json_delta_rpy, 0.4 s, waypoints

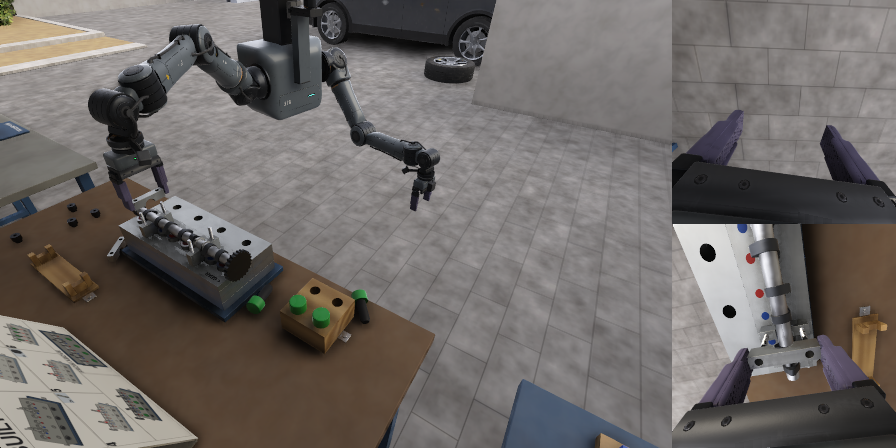R 388 -777 1055, 0 0 -100, 14 -99 0, 79. L 615 183 667, 0 0 -100, 0 100 0, 94. Base. Camera 1196 -1005 1526, -53 59 -61, 74 67 1

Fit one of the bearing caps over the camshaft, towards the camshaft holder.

{"right": {"position": {"x": 1.6, "y": 0.6, "z": -3.7}, "rotation": {"roll": -0.1, "pitch": -0.5, "yaw": 0.4}, "grip": 0.74}, "left": {"position": {"x": -0.1, "y": -0.3, "z": 0.1}}, "base": {"forward": -0.2, "left": 0.2, "turn_left": 0.0}}
